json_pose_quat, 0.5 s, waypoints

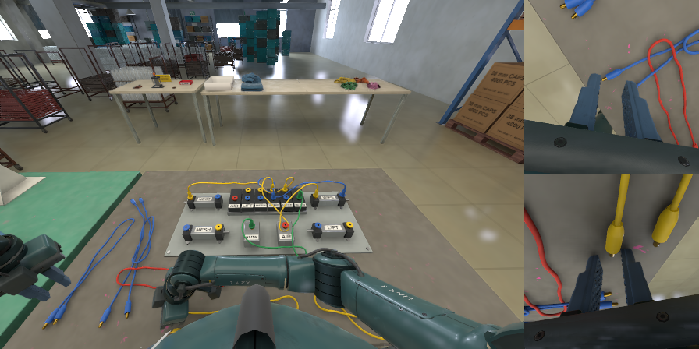R 251 245 16, -13 47 -87, -96 -28 0, 22. L 269 450 151, -1 0 -100, 77 -64 -1, 24. Base. Head -2 39. Camera 115 -2 585, 78 -2 -63, -3 -100 0
{"right": {"position": [0.251, 0.245, 0.016], "rotation": [0.154, -0.773, 0.581, 0.202], "gripper": 0.022}, "left": {"position": [0.269, 0.450, 0.151], "rotation": [0.002, -0.905, -0.425, 0.002], "gripper": 0.024}, "base": [0.000, 0.000, 0.000], "head": [-0.029, 0.682]}

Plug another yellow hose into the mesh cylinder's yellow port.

{"right": {"position": [0.254, 0.234, 0.036], "rotation": [0.154, -0.774, 0.581, 0.202]}, "left": {"position": [0.269, 0.450, 0.152]}, "head": [-0.028, 0.682]}
